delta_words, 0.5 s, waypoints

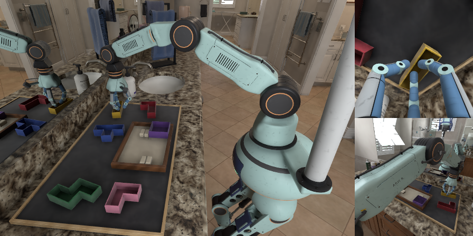R -269 470 856, 0 100 0, -99 0 -13, 20, tips 0 -18 146, 15 9 146, -15 9 147. Base. Camera 1421, 1 53 85, 100 -2 0

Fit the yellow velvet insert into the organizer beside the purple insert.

R down 9 tipaway 0 close 1t500502500i498499500m502499500 B500500500
